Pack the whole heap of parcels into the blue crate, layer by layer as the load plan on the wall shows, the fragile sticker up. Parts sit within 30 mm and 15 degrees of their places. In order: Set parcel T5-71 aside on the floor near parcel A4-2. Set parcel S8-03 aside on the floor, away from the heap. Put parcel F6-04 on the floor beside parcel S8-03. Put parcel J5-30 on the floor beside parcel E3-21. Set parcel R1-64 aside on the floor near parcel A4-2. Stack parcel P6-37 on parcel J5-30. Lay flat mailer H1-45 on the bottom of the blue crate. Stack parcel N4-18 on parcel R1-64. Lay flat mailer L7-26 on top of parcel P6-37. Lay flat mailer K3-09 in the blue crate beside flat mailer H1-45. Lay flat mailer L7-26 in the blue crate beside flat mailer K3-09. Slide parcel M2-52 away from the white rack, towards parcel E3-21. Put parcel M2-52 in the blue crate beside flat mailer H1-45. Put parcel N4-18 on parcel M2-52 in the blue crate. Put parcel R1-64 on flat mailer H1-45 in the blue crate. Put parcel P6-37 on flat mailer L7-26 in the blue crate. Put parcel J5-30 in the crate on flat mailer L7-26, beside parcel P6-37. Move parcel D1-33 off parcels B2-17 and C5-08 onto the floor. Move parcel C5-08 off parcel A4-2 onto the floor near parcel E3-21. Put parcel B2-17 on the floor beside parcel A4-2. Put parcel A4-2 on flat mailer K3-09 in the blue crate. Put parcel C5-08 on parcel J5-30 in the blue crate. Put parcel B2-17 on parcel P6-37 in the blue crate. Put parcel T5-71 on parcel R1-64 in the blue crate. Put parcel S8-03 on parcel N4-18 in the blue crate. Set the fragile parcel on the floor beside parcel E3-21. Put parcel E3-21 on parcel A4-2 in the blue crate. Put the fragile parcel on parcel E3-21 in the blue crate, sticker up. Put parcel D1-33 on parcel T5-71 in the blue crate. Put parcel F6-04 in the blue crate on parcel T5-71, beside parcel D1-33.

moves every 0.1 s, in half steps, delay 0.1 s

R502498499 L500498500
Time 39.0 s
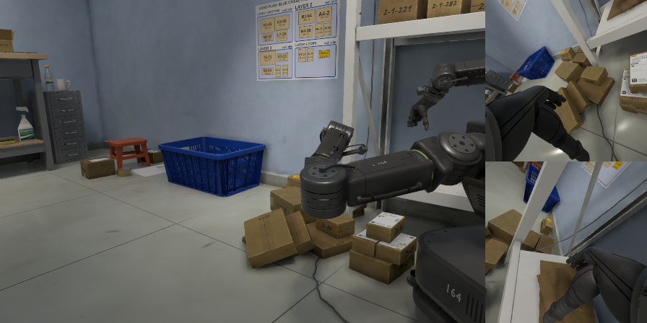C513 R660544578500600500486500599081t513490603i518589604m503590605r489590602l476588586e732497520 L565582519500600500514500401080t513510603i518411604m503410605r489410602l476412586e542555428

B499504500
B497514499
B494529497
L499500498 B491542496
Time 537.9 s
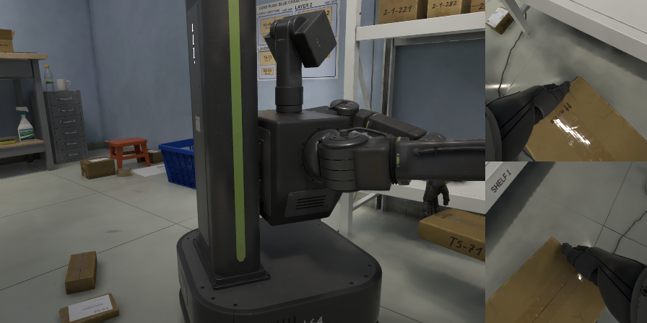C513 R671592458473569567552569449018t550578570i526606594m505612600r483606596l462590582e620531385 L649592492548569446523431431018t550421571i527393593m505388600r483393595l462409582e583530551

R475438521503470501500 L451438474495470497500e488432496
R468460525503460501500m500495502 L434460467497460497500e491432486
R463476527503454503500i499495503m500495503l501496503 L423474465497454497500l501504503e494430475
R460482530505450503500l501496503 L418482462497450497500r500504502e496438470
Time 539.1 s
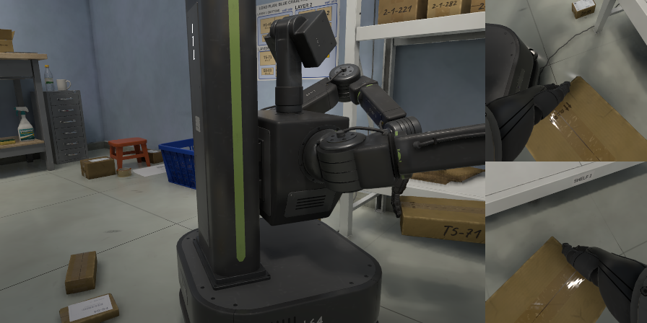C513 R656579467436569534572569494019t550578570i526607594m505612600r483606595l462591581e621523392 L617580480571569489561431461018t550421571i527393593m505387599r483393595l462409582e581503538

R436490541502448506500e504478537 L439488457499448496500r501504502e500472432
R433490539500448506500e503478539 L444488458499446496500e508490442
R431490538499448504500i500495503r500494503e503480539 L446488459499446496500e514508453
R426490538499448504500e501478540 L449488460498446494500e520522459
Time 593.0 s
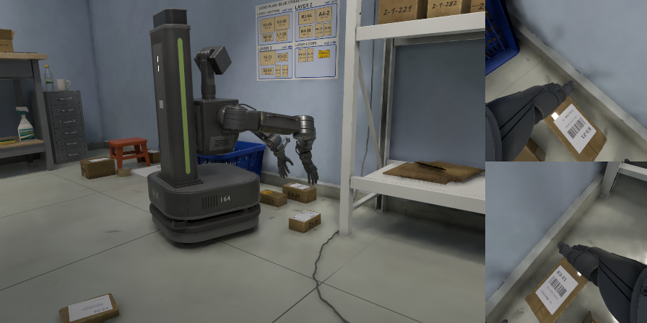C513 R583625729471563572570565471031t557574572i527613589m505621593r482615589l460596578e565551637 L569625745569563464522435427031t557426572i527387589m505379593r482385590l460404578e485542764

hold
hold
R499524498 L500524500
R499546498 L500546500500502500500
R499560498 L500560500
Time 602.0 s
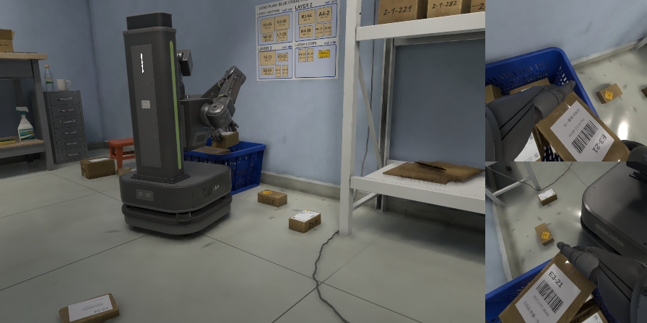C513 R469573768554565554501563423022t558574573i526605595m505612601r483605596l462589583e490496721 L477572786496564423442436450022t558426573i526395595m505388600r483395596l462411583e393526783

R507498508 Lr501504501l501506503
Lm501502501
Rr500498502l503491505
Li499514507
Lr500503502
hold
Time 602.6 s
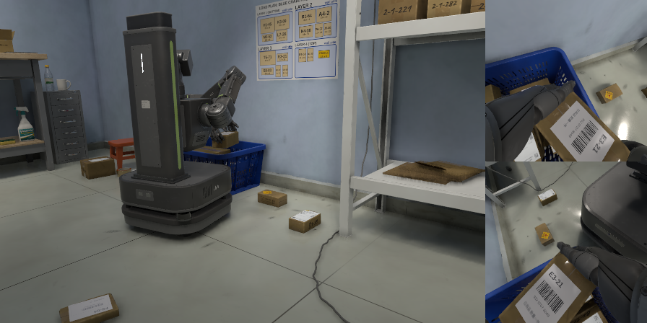C513 R469573768554565554501563423022t558574573i526605595m505612600r483606596l463589583e490496721 L477572786496564423442436450022t558426573i526395595m505389600r483396595l462411583e393526783

Lm500502502r500502502
Ri500489505r501497501
Lm500502502r500503502
R509498514506496498500l502490506 L496502493496498501500
R513498519506490498500 L494502502496492501500r500503502
R520500533506478498500e520514504 L494502519494480502500m500502501
R526500546504466499500e533522504 L492504532495468504500
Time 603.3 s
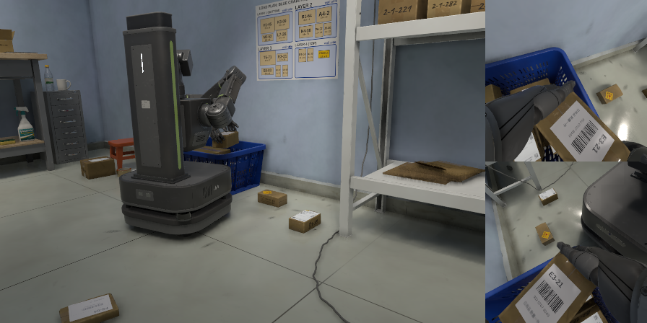C513 R469573769553565555503563423022t558574573i526605595m505612600r483605596l462589583e491496721 L477572787497564423442437449022t558426573i526395595m505388601r483395596l462411583e393526783

R530500557504456499500e542530505 L490504546495456504500
R534500564506450498500l503490505e535518499 L490504552497452503500
R536502568506448498500l503490504e526508496 L491504554496448501500
R537502572506446498500e519500494 L491504554496448501500i499515507
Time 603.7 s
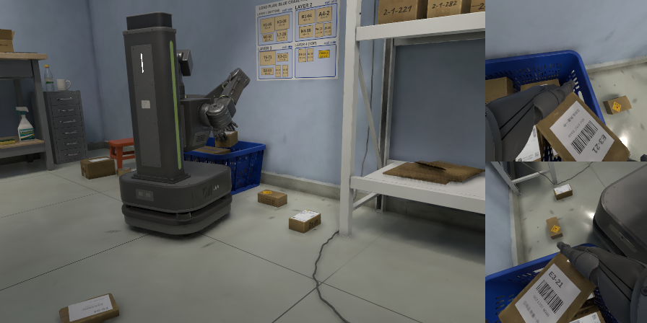C513 R472573775541565564517563424022t558574573i526605595m505612600r483605596l462589583e496499721 L476573794512564424454436439022t558426573i526395595m505388600r483395596l462411583e390526784

R538502574506446500500 L492504551496448501500l502506503
R538500574506446500500 L494504551496448501500
R538500576506446500500 L495504548496446499500
R537500578506446500500 L497504547496446499500i498515507
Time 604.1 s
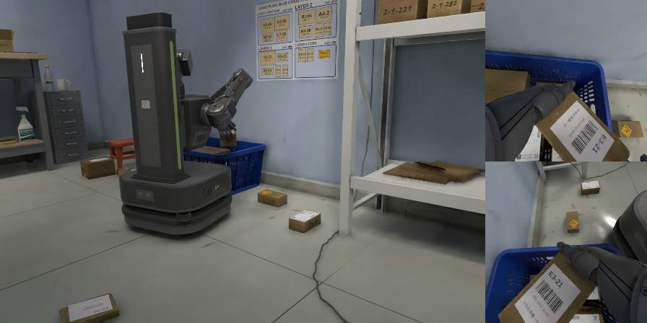C513 R477574785521565573537563432022t558574573i526604595m505612600r483605596l463588583e500499720 L476573805533564431473436428022t558426573i526395595m505388600r483395596l463411583e387525784

R537500578506446500500 L499504547496446499500l501506503
R536500581506446500500 L503502546496448499500
R534500583507446502500e542554505 L505502545496448499500m500502501
R534500583507446502500r500498501e539560508 L506502544495448497500
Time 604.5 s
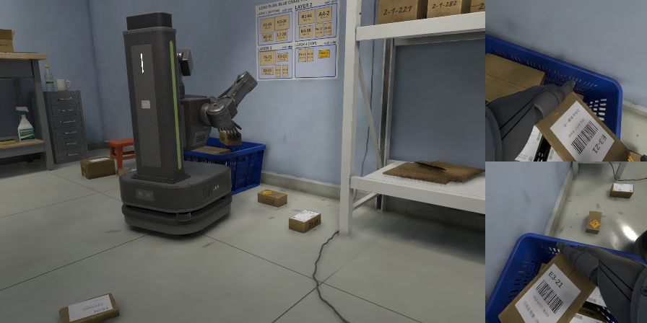C513 R482574796500565576555563445022t558574573i526604595m505612600r483605596l463588583e505503719 L475574814551564443494436423022t558426573i526395595m505388600r483395596l463411583e385523784

R532500584507446502500i499490506 L508504542495448497500
R532504584507446502500 L510506541497448497500
R527520573507454502500l502491505 L511524532497456499500
R520544561507462502500 L513544525497464497500
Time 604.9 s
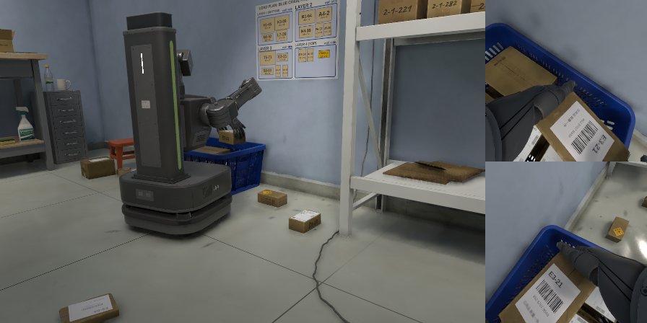C513 R487575808479565573568564463022t558574573i526605595m505612600r483605596l463588583e511511720 L475575823565564459515436425022t558426573i526395595m505388600r483395596l463411583e386522784

R510574543505476503500 L511576513497476497500
R501600527505486503500r500499502 L509602503e523546505
R495618516 L509620495
R492626509i499490505e494592519 L509628490m500502500
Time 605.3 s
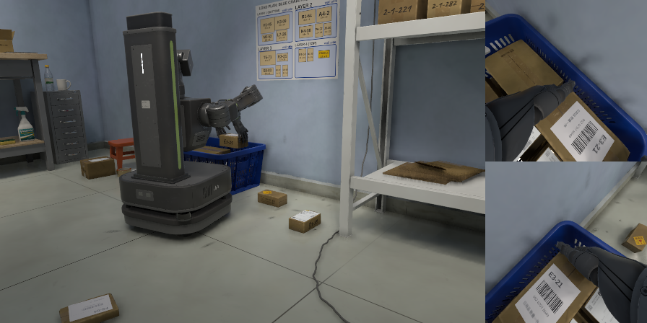C513 R490584815468565569573564474022t558574573i526605595m505612600r483605596l462588583e511520723 L476584828571564470527436428021t558426573i526396595m505388600r483395596l463412583e389525784

R491618505l502491504 L509620489l501505504
R491604505r500499500 L509606489
R491582505i500490504r501498500 L509584489
R491566505 L509568489m500501501r501502502l501505503
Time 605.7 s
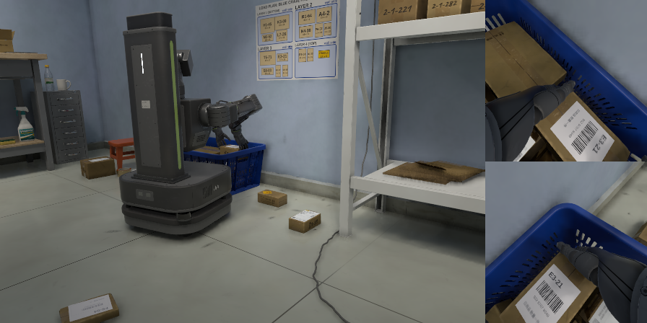C513 R491603815467565569573564475021t558574573i526604595m505612600r483605597l462588583e511532725 L476603829571564470528436429021t558426573i526396595m505389600r483395596l462411584e392534784

R489552506i500490504l503492504 L509554489
R489542506 L509544489
R489528506e494534500 L509530489m500501501r500502501l501504502
hold
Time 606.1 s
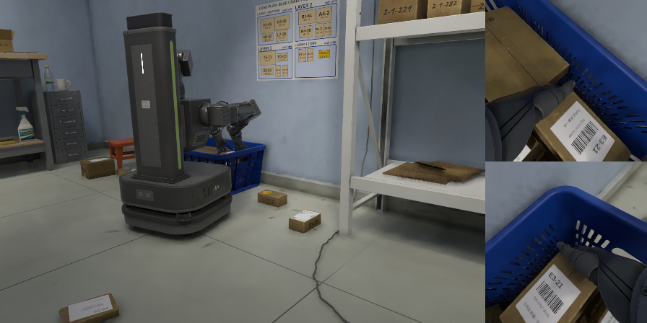C513 R491612815467565569573564475021t558574573i526604595m505612600r483605596l462588583e509539726 L476612829571564470528436429021t558426573i526396595m505389600r483395597l462411584e393540784

Ri500491505 Lm500500501l501505502
R491500505
Ri500491505r500499501l502492504 Li499514507l501505502
Ri500491505
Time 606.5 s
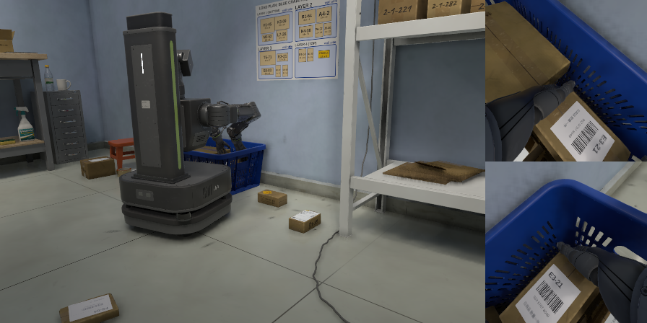C513 R490615815467565569573564475021t558574573i526604595m505612600r483605596l463589583e509541726 L476614828571564470528436429022t558426573i526396595m505388600r483395596l463411583e394542784

Ri500495503m500504498r499502499l502495503 Li499510505m500497498r500498498l500501500
Ri500496503r499503498l501497502 L509498490i499509505m500496497l499500500
R495496504i500496502m500503498r499504497 L508498493i500508504m500496497r499497497l499500500
R498498501i501499500m500504497r500505496l500499501 L503498497i500506503m500495496r499494496l499498499
R499498498m500502498r500503498 L499500498i500507504m500498499r499497498l499500500
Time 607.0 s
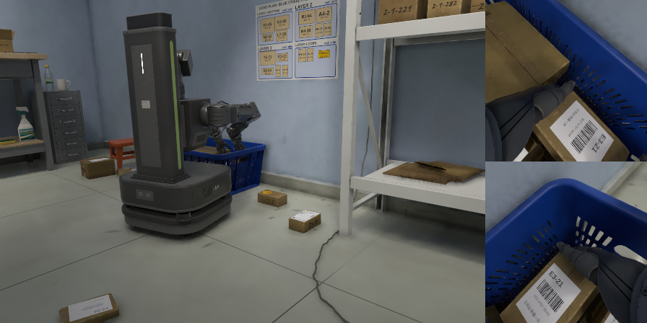C513 R490615815467564569573564475024t558574573i526606594m505615598r482608594l462590582e509541726 L476614828571563470528436429024t558426573i527394594m505385598r483393594l462409582e394542784

R501498497i502503498m500505496r500505496l499502499 L497500499i500501501m500495496r499495496l498496497
R503496497i502504498l499503498 L496498501i501500500l498496496
R503492497i501504497l499504497 L496492501i500498499r500497498l499496497
R503484497i500503497l499503497 L498484501i500497498
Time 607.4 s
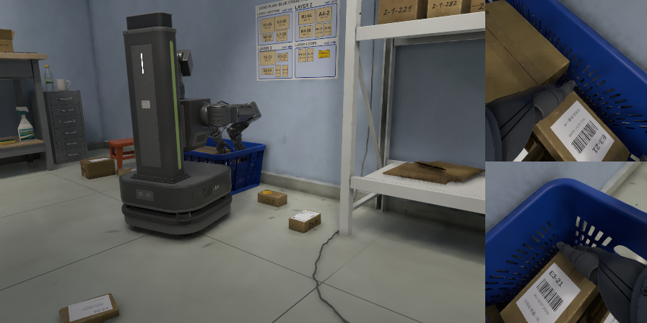C513 R490614815466564569572565476028t558574573i528610592m505620595r482614590l462593581e510541726 L476614828572563470527435429027t558426573i528393594m505379594r482387590l460406579e394542784

R501464497i499502498m500501499 L498462501i500495496
R499442498 L499442498i500495496l501500500
R499426498l500501499 L499426498
R502418499 L499418498
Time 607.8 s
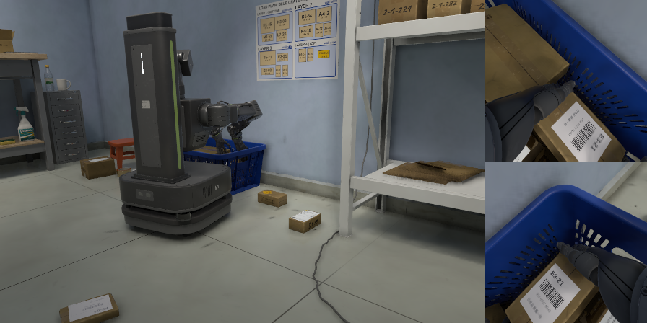C513 R491610815466563570572565476031t558574573i528613589m505621593r482614589l461596578e511539725 L476610829572562469527435429030t558426573i528389590m505378593r482385589l460404578e393540784

R500408500 L500408500
R501400497 L501398497e489440497
R504410488 L506410487e492444496
R513430475 L512430473e497454497
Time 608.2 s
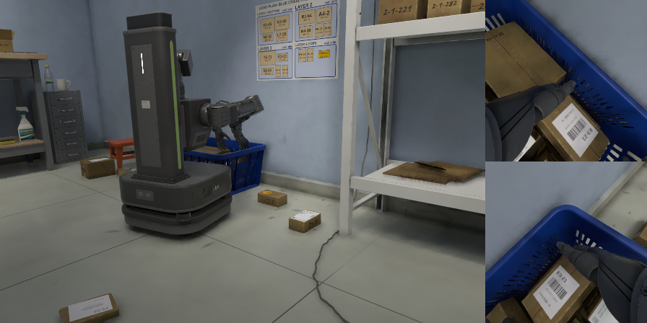C513 R491597815466563570572565476031t558574573i528613589m505622593r482614589l461596577e513531723 L476597829572562469527435429031t558426573i528387589m505378593r482386589l461404578e390532784

R527454449 L528454444e503460495
R542470423 L544470418e512458492
R552480398500498500500 L557480394
R560484383 L565484379
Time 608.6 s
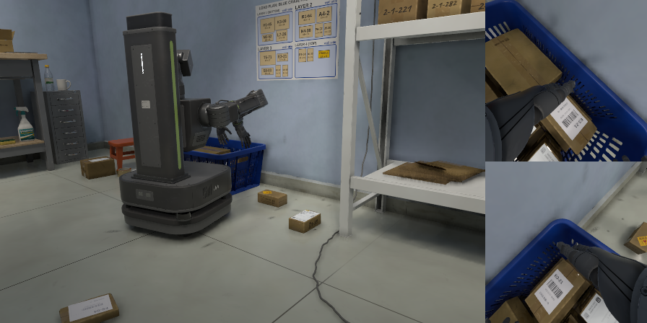C513 R494588808466563570572565476031t558574573i528613589m505622593r482614589l461596577e520524718 L479588822572563469527435429031t558426573i528387589m505378593r482386589l461404578e390525784

R564486375501498502500e584468398 L569486371
R567488372 L569484367
R568490370r496510493 L571486366497500499500
R565488373r498503498 L569484367
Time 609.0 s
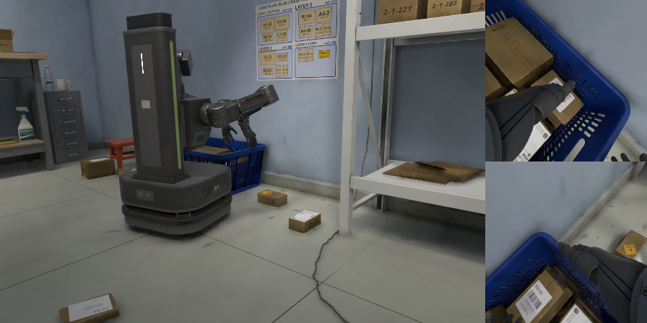C513 R503586791466562570572565478030t558574573i528613589m505621594r483612591l461596577e533519703 L490586803572563470527435429031t558426573i528387589m505378593r482386589l461404578e396517781

R562486371r499500500 L569486367e564476472
R562486371r501498501 L569486367e563502479
R563488373 L569486367e566510478
R563488373 L570486369e572504469
